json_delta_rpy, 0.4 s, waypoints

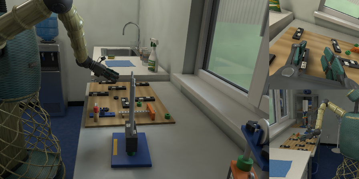R 634 218 104, 83 30 -47, 34 -94 1, 58. Base. Camera 1065 -972 494, -23 91 -35, 97 26 4

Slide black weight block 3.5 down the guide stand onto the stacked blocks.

{"arm": {"position": {"x": -10.6, "y": 25.3, "z": -0.2}, "rotation": {"roll": 1.1, "pitch": -1.1, "yaw": 4.5}}}
